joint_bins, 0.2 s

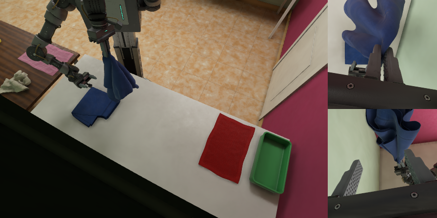R joints 45 43 -112 100 67 25 57, 478 -138 330, 50 74 45, -83 56 0, 70. L joints 144 2 -118 80 -71 41 47, 560 66 660, 29 0 -96, 84 -47 25, 6. Torso joints 915. Base. Camera 1158 307 1272, -45 2 -89, 2 100 1

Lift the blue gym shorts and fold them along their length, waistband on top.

114 114 141 111 134 140 130 162 129 129 128 130 130 126 155 13 127 128 128 128
